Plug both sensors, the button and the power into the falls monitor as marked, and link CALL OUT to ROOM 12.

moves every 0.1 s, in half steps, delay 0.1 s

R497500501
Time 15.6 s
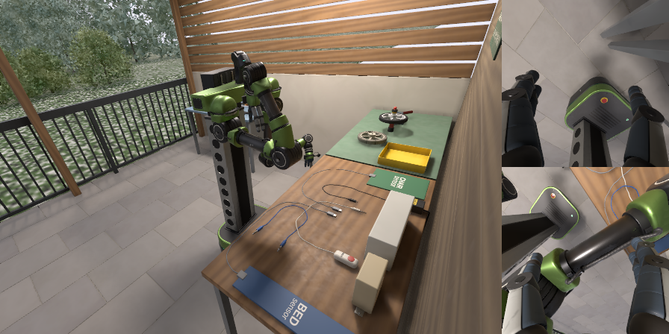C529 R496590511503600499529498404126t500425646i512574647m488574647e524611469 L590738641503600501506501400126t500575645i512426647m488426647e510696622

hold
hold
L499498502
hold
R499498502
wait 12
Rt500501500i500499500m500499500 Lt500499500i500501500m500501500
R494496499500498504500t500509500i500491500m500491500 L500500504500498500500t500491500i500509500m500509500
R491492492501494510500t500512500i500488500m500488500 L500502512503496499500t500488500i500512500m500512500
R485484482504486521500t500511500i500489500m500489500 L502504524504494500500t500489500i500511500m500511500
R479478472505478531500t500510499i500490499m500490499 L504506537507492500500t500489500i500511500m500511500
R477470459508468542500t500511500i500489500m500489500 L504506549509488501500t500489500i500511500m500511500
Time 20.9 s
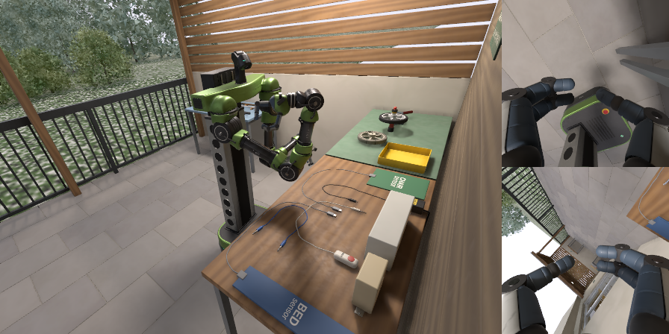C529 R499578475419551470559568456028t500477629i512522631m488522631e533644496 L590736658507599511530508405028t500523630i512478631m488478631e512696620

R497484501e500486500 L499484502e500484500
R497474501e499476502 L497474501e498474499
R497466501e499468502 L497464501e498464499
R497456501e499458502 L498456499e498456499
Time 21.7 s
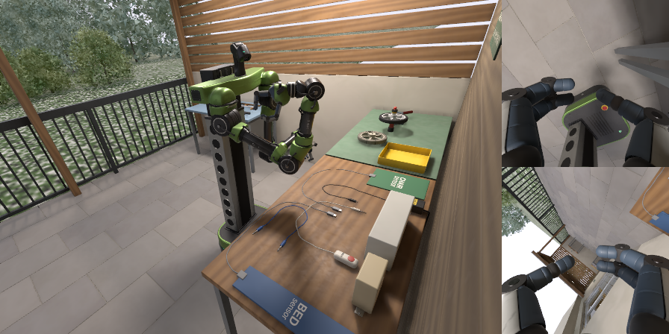C529 R499565475419551470559568456028t500477629i512522631m488522631e533631495 L591723658507599511530508405028t500523630i512478631m488478631e512684620

R497438501e501440498 L497438501e500444500
R497444501e500446500 L497444501e500444500
R497446501e499448502 L498446499e500444500
R496444500e500446500 L500444500e500444500
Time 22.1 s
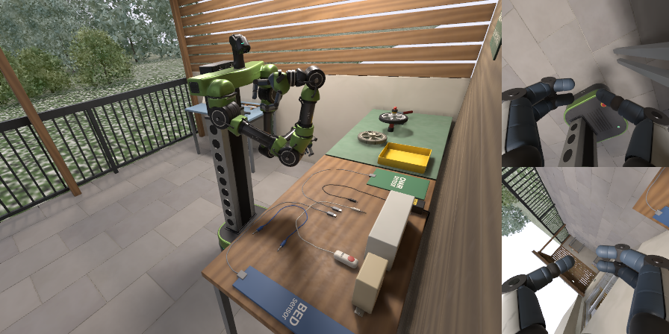C529 R499555475419551470559568456028t500477629i512522631m488522631e534621495 L591713658507599511530508405028t500523630i512478631m488478631e512675620

R496442500e500444500 L498442499e500444500
R496444500e500446500 L499444502e500444500
R497444501e500446500 L497442501e500444500
R497446501e499448502 L497446501e500444500
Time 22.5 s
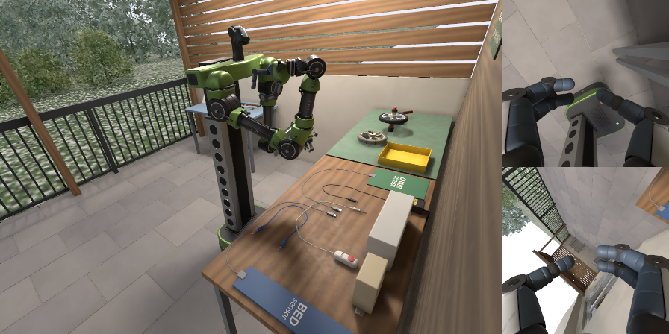C529 R498546475419551470559568456028t500477629i512522631m488522631e534612495 L591704658507599511530508405028t500523630i512478631m488478631e512665620

R497442501e500444500 L497442501e500444500
R497444501e499446502 L497444501e500444500
R497444501e499446502 L500444500e500444500
R497444501e499446502 L500444500e500444500
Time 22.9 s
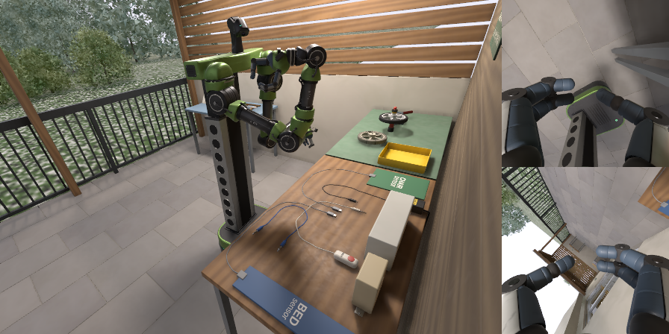C529 R499536475419551470559568456028t500477629i512522631m488522631e534603495 L590695658507599511530508405028t500523630i512478631m488478631e512656620

R497444501e499446502 L500444500e500444500
R497442501e500444500 L497442501e500444500
R497444501e500446500 L497444501e500444500
R497442501e500446500 L497442501e500444500
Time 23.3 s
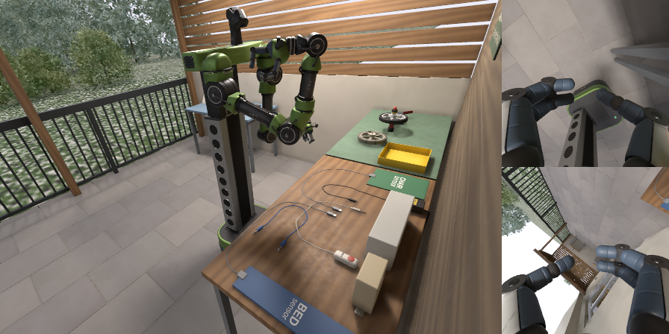C529 R499527475419551470559568456028t500477629i512522631m488522631e534594495 L591685658507599511530508405028t500523630i512478631m488478631e512647620

R497442501e500444500 L497442501e500444500
R497444501e499446502 L499444502e500444500
R497446501e499448502 L499444502e500444500
R496444500e500446500 L500442500e500444500
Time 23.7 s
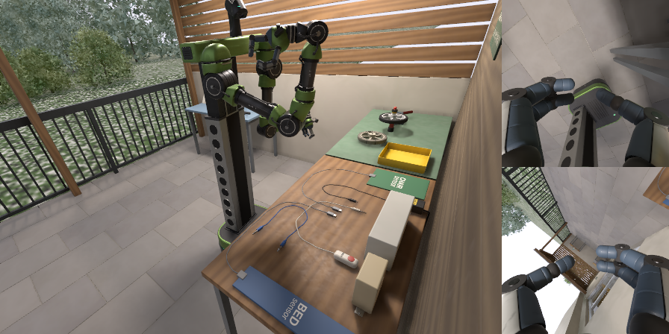C529 R499518475419551470559568456028t500477629i512522631m488522631e534584495 L591676658507599511530508405028t500523630i512478631m488478631e512638620

R496442500e500444500 L498442499e500444500
R496440500e500444500 L498440499e500444500
R496442502e500444500 L497442501e500444500
R496444502e499446502 L497444501e500444500
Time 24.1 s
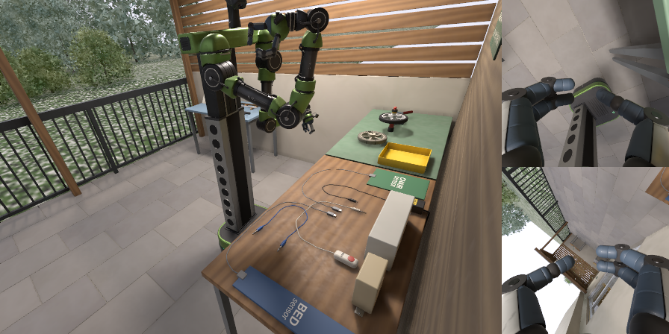C529 R499509475419551470559568456028t500477629i512522631m488522631e534575495 L591667658507599511530508405028t500523630i512478631m488478631e512629620

R496446502e499446502 L497444501e500444500
R497444501e499446502 L497444501e500444500
R497444501e500446500 L497444501e500444500
R497448501e497448501 L497448501e500444500
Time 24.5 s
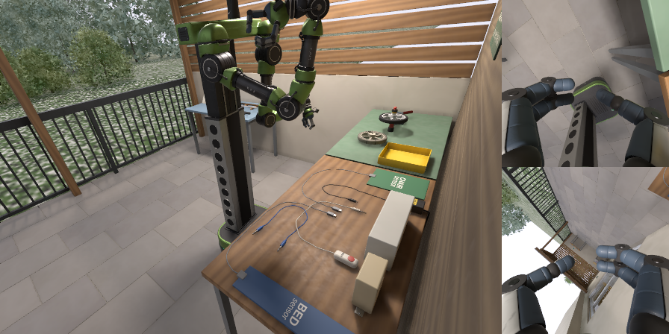C529 R499500475419551470559568456028t500477629i512522631m488522631e534566495 L591658658507599511530508405028t500523630i512478631m488478631e512619620

R497454501e496454502 L497454501e498444499
R497464501e495464501 L500462500e498452499
R496472500e496474502 L500472500e498466499
L500482500e500480500
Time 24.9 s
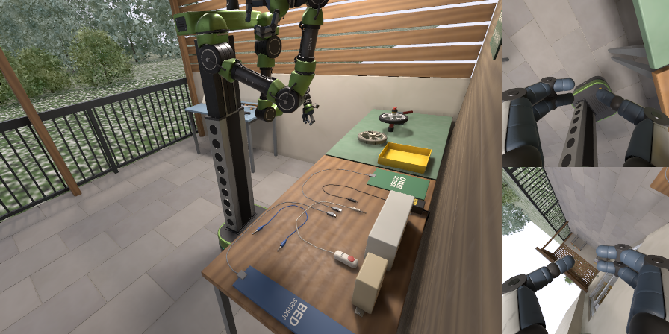C529 R499493475419551470559568456028t500477629i512522631m488522631e533559496 L591651658507599511530508405028t500523630i512478631m488478631e512611620

hold
R497496501
L497498501
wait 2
R503506495500496507500 L501494498501502498500
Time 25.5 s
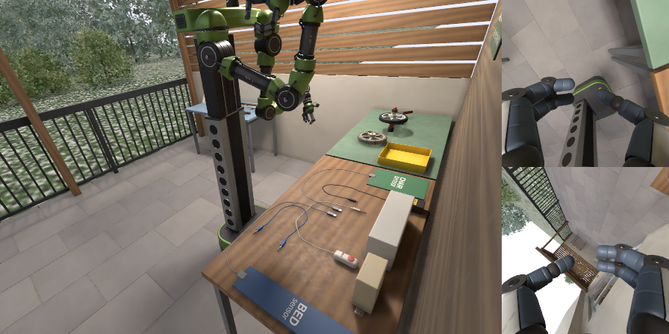C529 R499492475419551470559568456028t500477629i512522631m488522631e533559496 L591650658507599511530508405028t500523630i512478631m488478631e511610620

R512516486502492513500 L507488492501506498500
R530538471503484527500 L516480484500510496500
R547556458504474537500 L525474477500514493500
R562578448505466551500 L531468467501518491500
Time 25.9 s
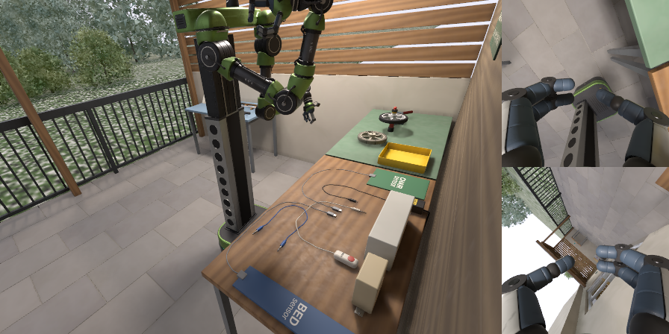C529 R503497471416541465553575461028t500477629i512522631m488522631e530567499 L593648656510599511526508404028t500523630i512478631m488478631e512610621

R571590444507460560500 L535466460502522489500
R574600448508456562500 L533466455500524488500
R575604451508452562500 L532466452500524488500
R573604457508450562500 L529468450499524490500
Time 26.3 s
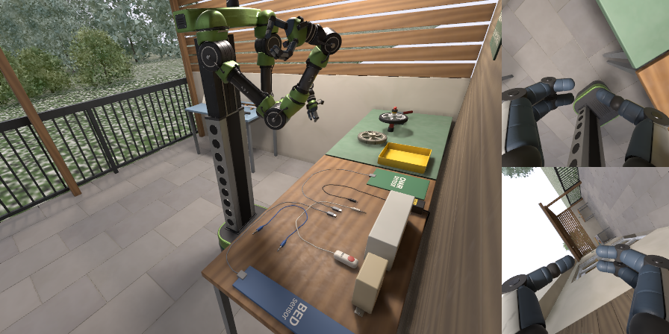C529 R515512462417514446532591475028t500477629i512522631m488522631e517587510 L599643649517598510514507401028t500523630i512478631m488478631e513610623

R574606464508450562500 L527472446499524490500
R575606470508450562500 L525476445499524490500
R574608476509448561500 L521478443499522490500
R575608483510446559500 L520482442496522491500
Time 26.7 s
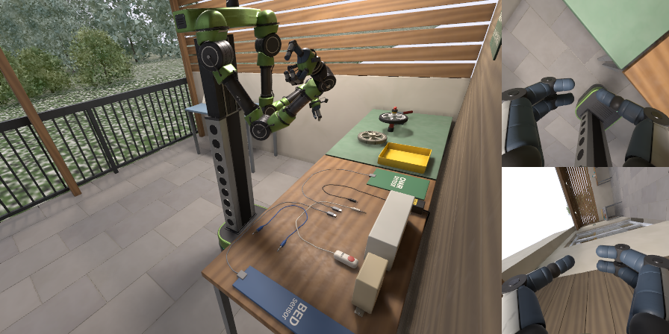C529 R528529456435489424503599484028t500477629i512522631m488522631e499601521 L604639640523597507501507400028t500523630i512478631m488478631e514610624

R573608489510446559500 L516484440496522491500
R573610498511446557500 L513488441496522491500
R573612505511446557500 L512490440498522492500
R573614514512444555500 L507492440497522494500
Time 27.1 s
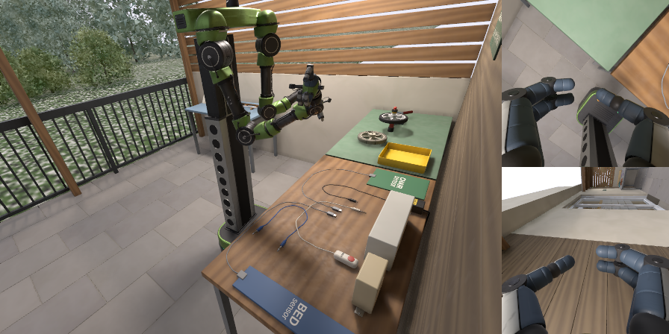C529 R542546454467478408475596486028t500477629i512522631m488522631e480608529 L607637630528596502489506401028t500523630i512478631m488478631e514610625

R572616523514444556500 L506494439497520494500
R569620533514444556500 L503498439495520493500
R564622541514444556500 L500500440495520493500
R557624549515444555500 L497504441495520493500
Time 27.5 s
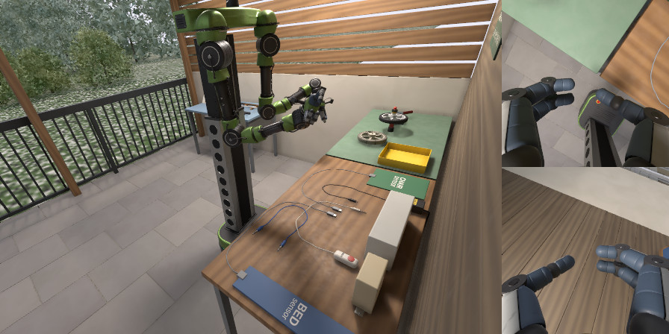C529 R555566459504480402451585481028t500477629i512522631m488522631e463611535 L608636619532595497478505403028t500523630i512478631m488478631e513610626

R552626558516444556500 L496504440496518495500
R546628568518444557500 L493508440496518495500
R538630575517446558500 L492508442496518495500
R528630583517446558500 L489512443496518495500
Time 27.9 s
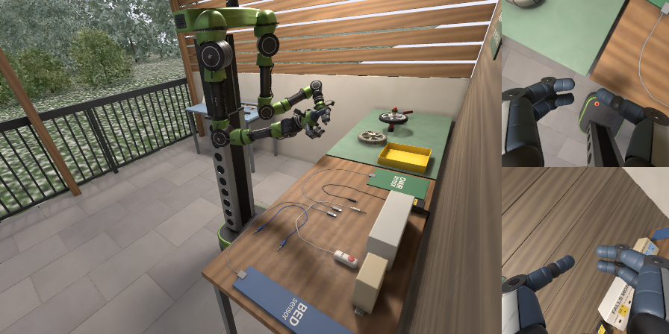C529 R564587469538496408434568469028t500477629i512522631m488522631e448610539 L608637609534594492468503405028t500523630i512478631m488478631e512610627

R515632590517446558500 L486512444496516495500
R503632594519448559500 L484516444496516495500
R490630598518450561500 L481518445495516497500
R476626602518450561500 L478520446495516497500
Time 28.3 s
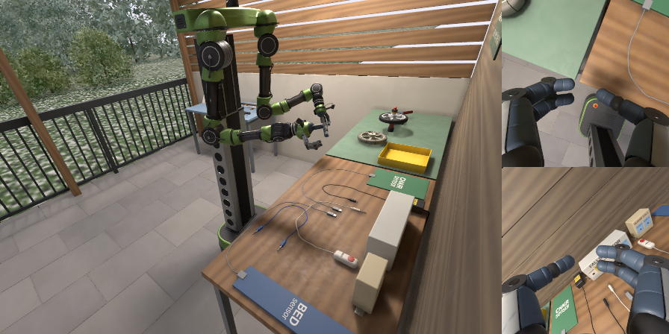C529 R566610484560521423425548454028t500477629i512522631m488522631e436608543 L606640600535593487459503409028t500523630i512478631m488478631e510610628

R465622605515450562500 L477520448495516497500
R451618605515452562500 L476522449495516497500
R436612602514452564500 L474524453495514497500
R421606597515454566500 L471526453497514498500
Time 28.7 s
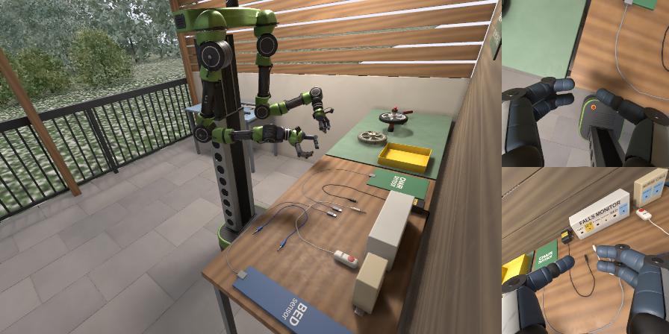C529 R559631502566549444427526437028t500477629i512522631m488522631e427605545 L602644591535592481451501413028t500523630i512478631m488478631e507610629

R408598592515456566500 L469528457497514498500
R403584580512462563500 L470528460497512498500
R405568568509468556500 L473526466497510498500
R425548547507476543500 L477520475498508499500
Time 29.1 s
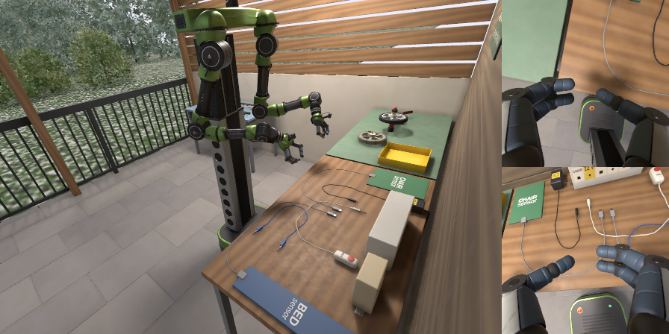C529 R544646516555574462437506422028t500477629i512522631m488522631e420602548 L598648584535591477445500416028t500523630i512478631m488478631e505609631

R447530532504482530500 L484512484
R470516515 L491506492500504500500
R486506508502496508500
hold
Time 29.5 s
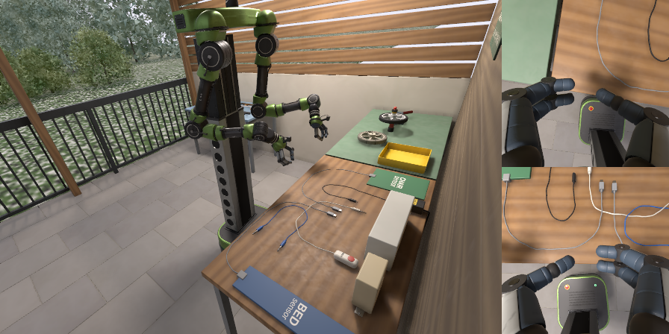C529 R537650520548581467443500418028t500477629i512522631m488522631e418601548 L596650582535591476443500418028t500523630i512478631m488478631e504609632

L500500500
hold
R500500500
hold
R500500500
R503500499
hold
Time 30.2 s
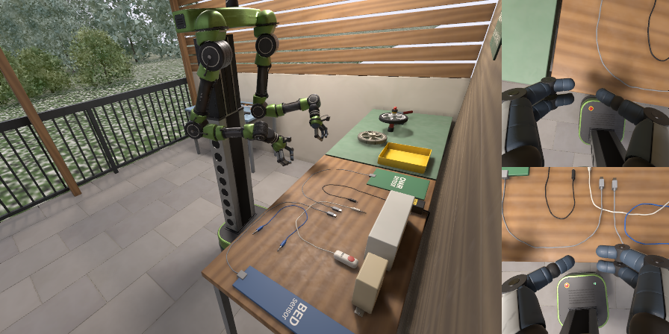C529 R537650520547582467443500418028t500477629i512522631m488522631e419601548 L596650582534591476443500418028t500523630i512478631m488478631e504609632

hold
hold
hold
B502498500
B506494499
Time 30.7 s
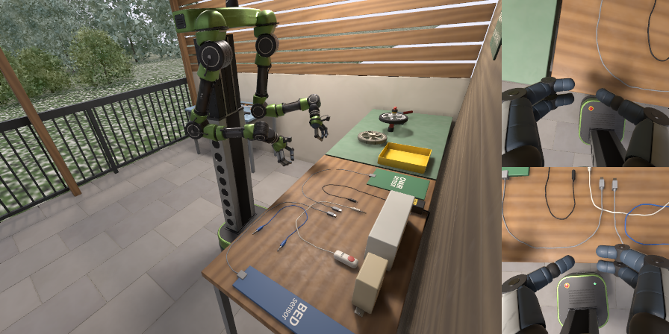C529 R537651520547582467443500418028t500477629i512522631m488522631e419601548 L596650582534591476443500418028t500523630i512478631m488478631e504609632

B513486498
B520479497
B527471496
B533465495
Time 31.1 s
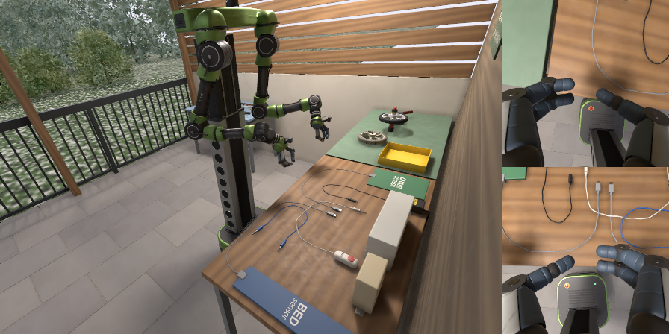C529 R538650512547582467443499418028t500477629i512522631m488522631e420601538 L597650574534591476443500418028t500523630i512478631m488478631e506609621

B538459495
B542455494
B545452494
B547449493
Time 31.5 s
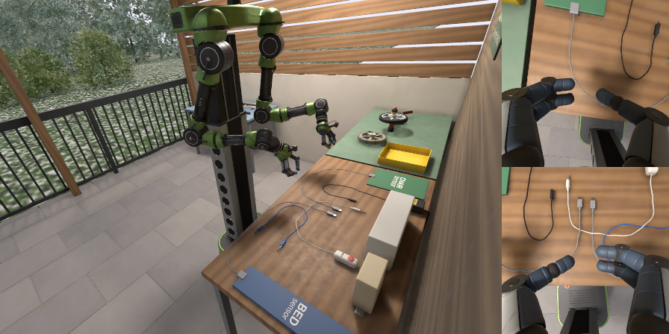C529 R540650487546582466441500419028t500477629i512522631m488522631e423601514 L600650548534591475441500419028t500523630i512478631m488478631e510609596

B549447493
B549447493
B549448493
B547449493
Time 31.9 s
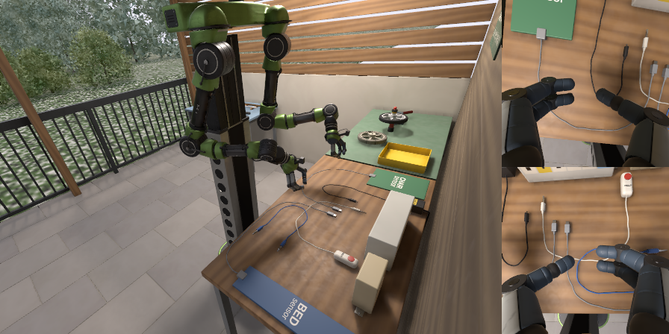C529 R542651456546582466440500420028t500477629i512522631m488522631e425601486 L603650516533591475440500420028t500523630i512478631m488478631e514609566

B545452494
B541457495
B536462495
B530467495
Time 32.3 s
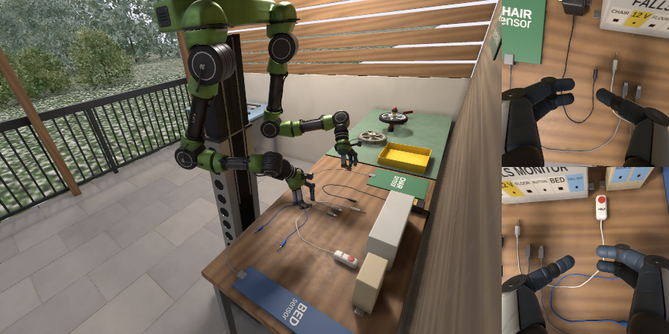C529 R544651428545582465438500421028t500477629i512522631m488522631e427601462 L606650487533591475438500421028t500523630i512478631m488478631e517609540

B525473496
B518481497
B511488499
hold
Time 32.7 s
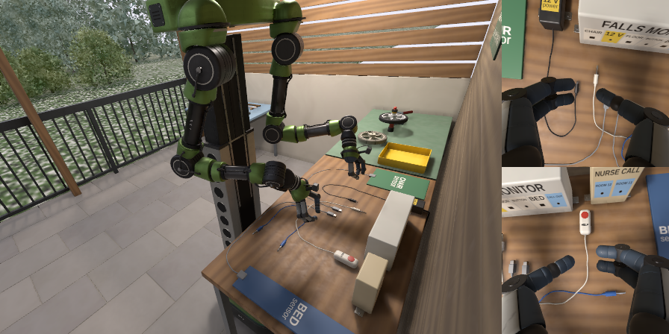C529 R544651414545582465438500422028t500477629i512522631m488522631e428601451 L606650472533591474437501422028t500523630i512478631m488478631e518609528

hold
hold
hold
hold
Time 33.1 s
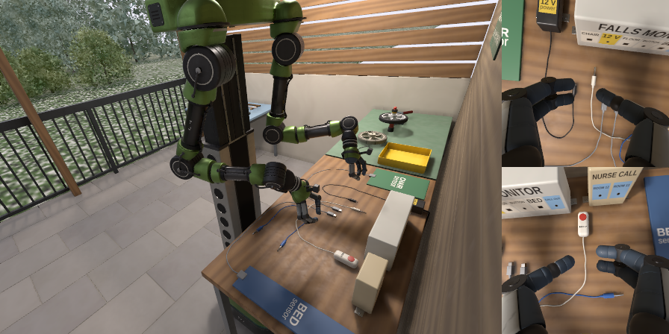C529 R544650414545582464438500422028t500477629i512522631m488522631e428601451 L606650472533591474438500422028t500523630i512478631m488478631e518609528

hold
hold
hold
hold
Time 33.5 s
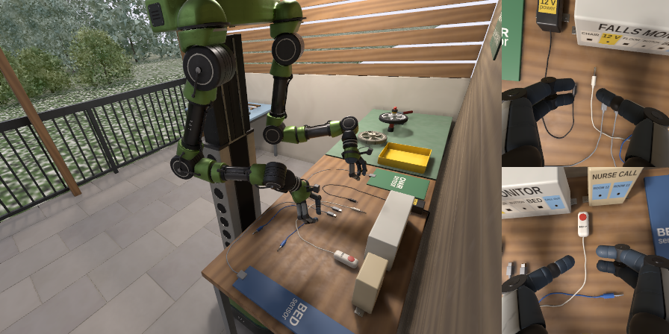C529 R544651414545582464438500422028t500477629i512522631m488522631e428601450 L607650472533591474438500422028t500523630i512478631m488478631e518609528

hold
E510507
E535523
E566543
